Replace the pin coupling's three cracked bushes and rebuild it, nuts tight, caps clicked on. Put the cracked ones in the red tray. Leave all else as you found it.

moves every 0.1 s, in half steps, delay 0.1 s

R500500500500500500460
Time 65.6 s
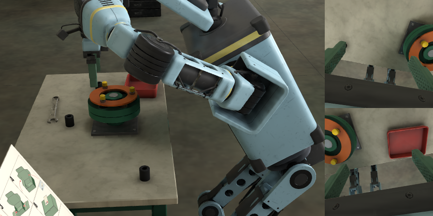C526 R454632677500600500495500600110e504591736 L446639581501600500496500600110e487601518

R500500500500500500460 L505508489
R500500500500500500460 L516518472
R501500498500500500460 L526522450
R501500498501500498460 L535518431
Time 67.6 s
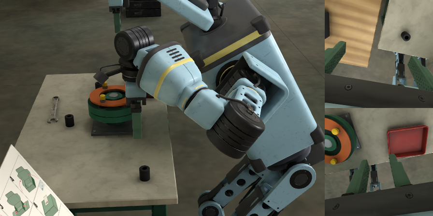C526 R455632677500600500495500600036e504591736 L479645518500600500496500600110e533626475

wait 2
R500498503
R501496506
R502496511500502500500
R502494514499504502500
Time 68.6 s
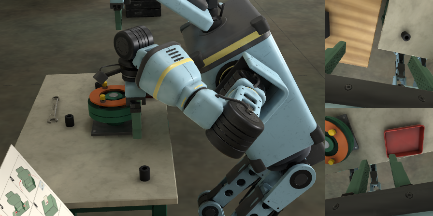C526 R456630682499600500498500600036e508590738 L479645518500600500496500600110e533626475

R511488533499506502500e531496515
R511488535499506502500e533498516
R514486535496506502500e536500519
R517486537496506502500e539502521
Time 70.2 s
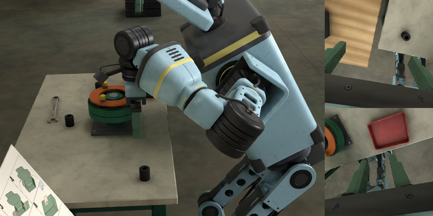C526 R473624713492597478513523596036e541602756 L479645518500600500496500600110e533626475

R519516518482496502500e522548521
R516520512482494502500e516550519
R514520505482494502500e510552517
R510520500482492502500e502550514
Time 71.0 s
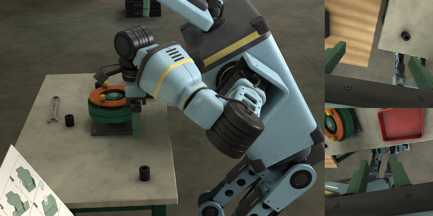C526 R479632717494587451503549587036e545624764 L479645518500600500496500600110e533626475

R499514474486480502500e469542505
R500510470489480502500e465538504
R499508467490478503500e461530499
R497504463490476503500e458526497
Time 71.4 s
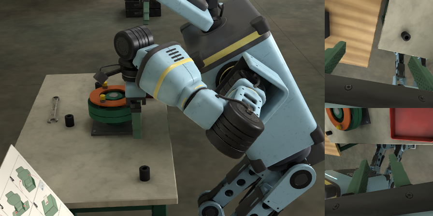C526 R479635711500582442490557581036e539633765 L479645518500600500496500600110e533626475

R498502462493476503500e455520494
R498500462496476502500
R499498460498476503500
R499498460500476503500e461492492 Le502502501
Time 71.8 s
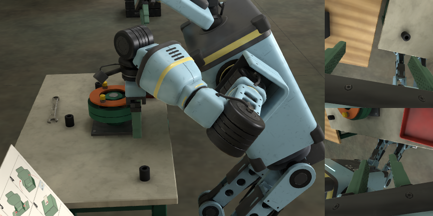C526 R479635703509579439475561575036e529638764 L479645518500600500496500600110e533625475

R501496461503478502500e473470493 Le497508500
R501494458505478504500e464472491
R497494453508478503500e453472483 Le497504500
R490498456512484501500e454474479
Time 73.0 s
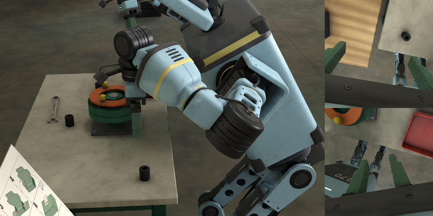C526 R467640678518594470467535588036e499624749 L479645518500600500496500600110e533626475

R465520477524522508500e472472470
R468516482521520508500e475474470
R472514484520520510500e477478471
R475512487517518510500e482480474
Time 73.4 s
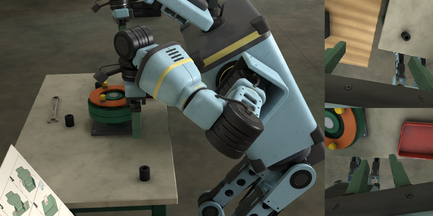C526 R460644673510599486481516597036e492617742 L479645518500600500496500600110e533626475

R478508489514514508500e486480478
R481508492511512508500e490484483
R486506492510510507500
R489504495506506505500
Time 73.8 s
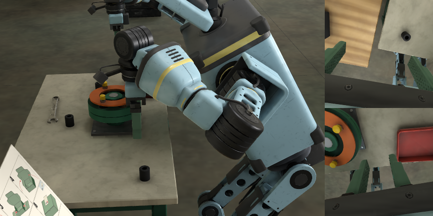C526 R455647671503600496492504600036e489614737 L479645518500600500496500600110e533626475

R492504497503504502500
R497502500502502501500
R500500500
hold
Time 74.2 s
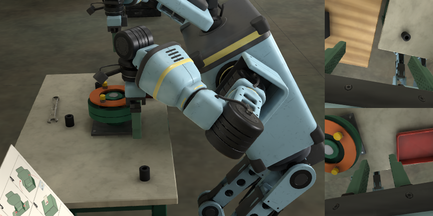C526 R453647670500600500496500600036e487613736 L479645518500600500496500600110e533626475

hold
B498500504
B492499515
B484498532
B477496548
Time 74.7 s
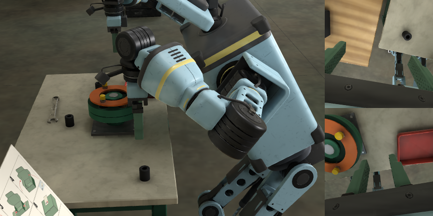C526 R453648668500600500494500600036e487613735 L481645516500600500494500600110e537626475

B471495559
B467494566
B466493569
B467494567
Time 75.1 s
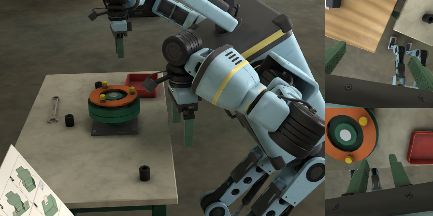C526 R458647652500600500477500597036e480613723 L512645507500600500478500598110e572626475

B470495560
B476496549
B483497535
B492498518
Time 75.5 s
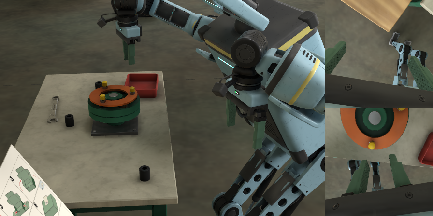C526 R468647636500600500460500592036e476613709 L546645503500600500461500592110e611626482

hold
hold
hold
hold
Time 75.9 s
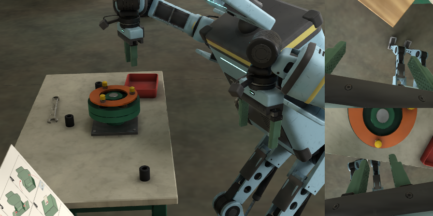C526 R468647633500600500457500590036e475613707 L551645503500600500458500591110e617626484

hold
hold
hold
R498526499
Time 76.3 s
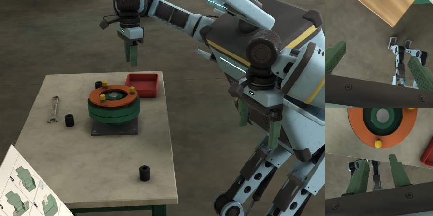C526 R468647633500600500457500590036e475613707 L551645503500600500458500591110e617626484

R497552498
R497572498
R498578499
R500572500
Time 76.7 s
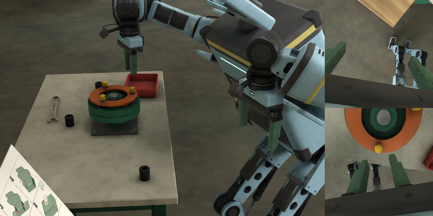C526 R468657633500600500457500590036e474617708 L551645503500600500458500591110e617626484

R500560500e496522505
R500544500e499510504
R500530500e499508504
R500516500
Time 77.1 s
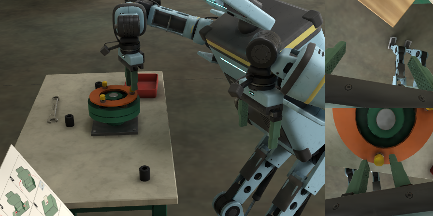C526 R468670633500600500457500590036e473622709 L551645503500600500458500591110e617626484

hold
hold
R500500500500500500464
hold
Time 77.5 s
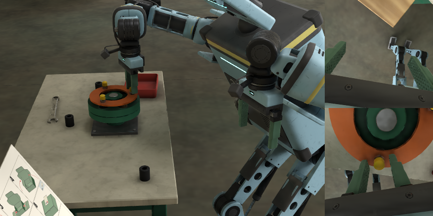C526 R468672633500600500457500590036e472623709 L551645503500600500458500591110e617626484

hold
hold
hold
hold
R501484498
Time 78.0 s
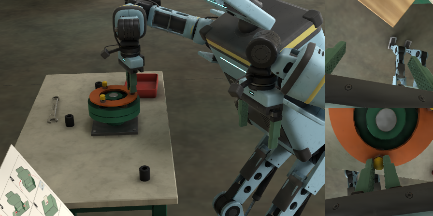C526 R468672633500600500457500590016e472623709 L551645503500600500458500591110e617626484

R501468496
R504458481
R507466460
R511490434
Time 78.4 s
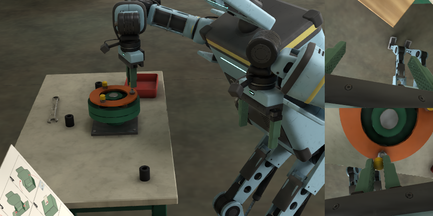C526 R468666630500600500457500590016e472621707 L551645503500600500458500591110e617626484

R515516415
R517534409e483500414
R515544412e488504415
R515554417
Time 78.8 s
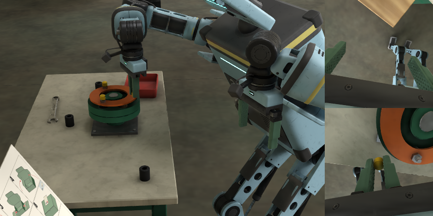C526 R471670612500600501457500590016e469619691 L551645502500600500458500591110e617626484

R515562422
R513572431
R510578438
R508582451e499538450
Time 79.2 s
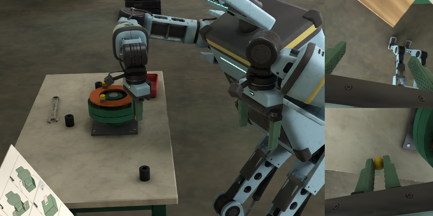C526 R474683596501600501457500590016e467624674 L551645503500600500458500591110e617626484

R506578467e500532466
R503568482
R503558492
R500544500
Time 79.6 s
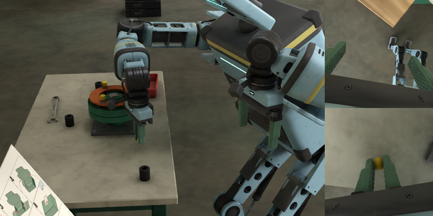C526 R475699590500600500457500590016e467632665 L551645503500600500458500591110e617626484

R500528500
R500514500
hold
hold
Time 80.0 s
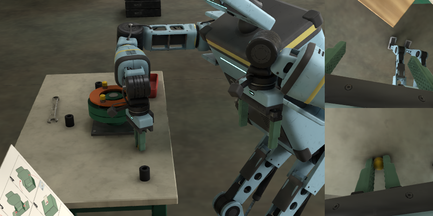C526 R475704590500600500457500590016e466636665 L551645503500600500458500591110e617626484

R500502500500500500514
hold
hold
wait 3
R497472500
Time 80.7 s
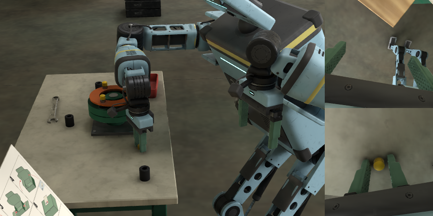C526 R475705590500600500457500590030e466636665 L551645503500600500458500591110e617626484

R497444500500500500505
R494420505
R488412513e502450521
R471408526
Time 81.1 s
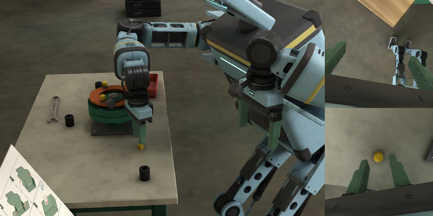C526 R475694590500600500457500590035e466631666 L551645503500600500458500591110e617626484

R459414537
R446422547
R440434553
R433442558e504478550
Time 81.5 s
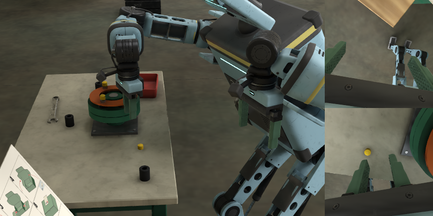C526 R467676598500600500457500590035e467622674 L551645503500600500458500591110e617626484

R431452561e505480551
R435462559
R440470553
R451478541
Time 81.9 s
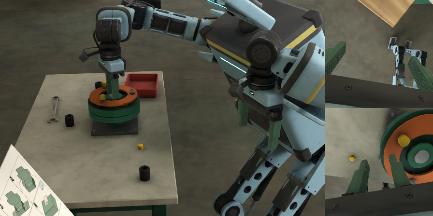C526 R452665610500600500457500590035e468619685 L551645503500600500458500591110e617626484

R463486530
R480494518
R493498507
hold
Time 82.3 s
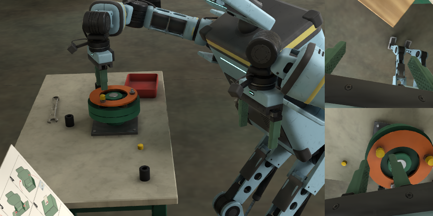C526 R444661617500600500457500590035e468619689 L551645503500600500458500591110e617626484

hold
R500518500
R500536500
R500544500
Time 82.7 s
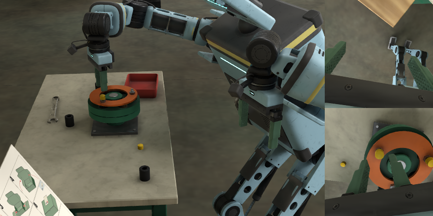C526 R444664618500600500457500590035e468619689 L551645503500600500458500591110e617626484

R500538500
R500530500e499506504
R500520500
R500510500
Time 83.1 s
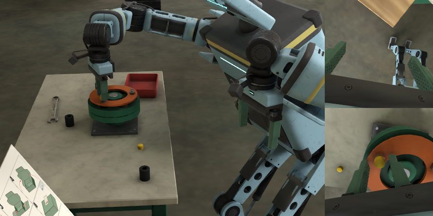C526 R444671618500600500457500590035e468623690 L551645503500600500458500591110e617626484

hold
hold
R500500500500500500464
hold
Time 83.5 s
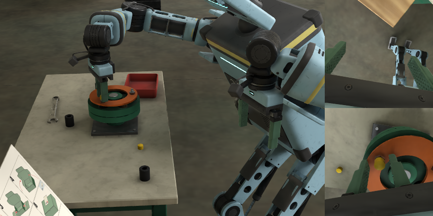C526 R444672618500600500457500590034e468623690 L551645503500600500458500591110e617626484

hold
hold
hold
hold
R501484498
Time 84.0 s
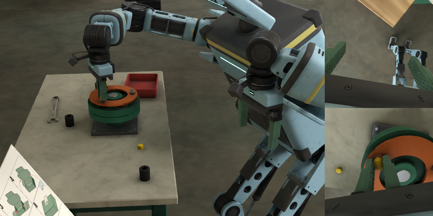C526 R444672618500600500458500591016e468623691 L551645503500600500458500591110e617626484

R501466496
R501456481
R501466464
R499502443
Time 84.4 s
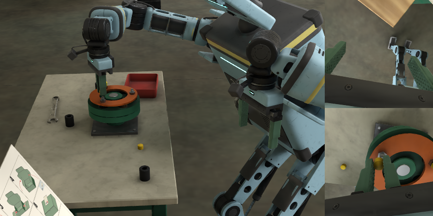C526 R444666615500600500457500590016e468621688 L551645503500600500458500591110e617626484

R498542427
R499568423
R500574426e499528430
R499578433e501534437
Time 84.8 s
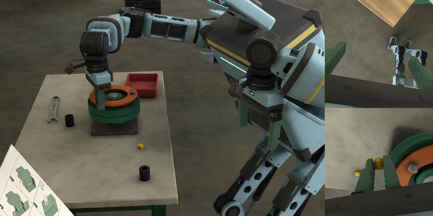C526 R444675600501600501457500590016e467624675 L551645502500600500458500591110e617626484

R499580437e503540441
R499582447e504544446
R499576457e506540457
R500572473e505534469
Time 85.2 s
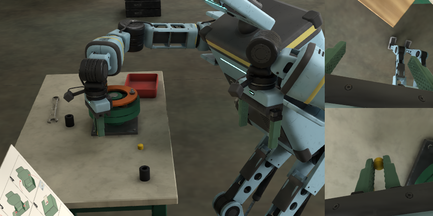C526 R444692587500600501457500590016e467632661 L551645502500600500458500591110e617626484

R501562486
R497540493
R500530500
R500514500
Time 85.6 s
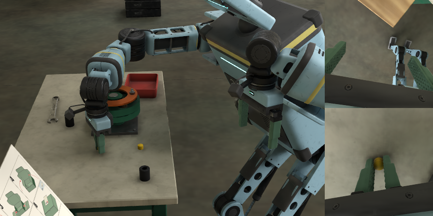C526 R443703584500600500457500591016e468638656 L551645503500600500458500591110e617626484

hold
hold
hold
R500502500500500500514
hold
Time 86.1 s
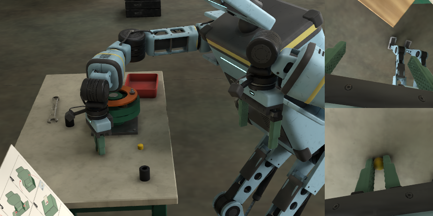C526 R443704584500600500457500590016e468639656 L551645503500600500458500591110e617626484

hold
hold
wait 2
R500474500
R499446502500500500505
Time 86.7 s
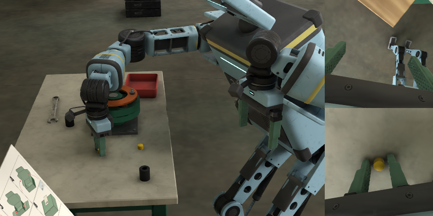C526 R443705584500600500457500590030e468639656 L551645503500600500458500591110e617626484

R499422504
R501410513e499452514
R500404527e499444529
R500408544
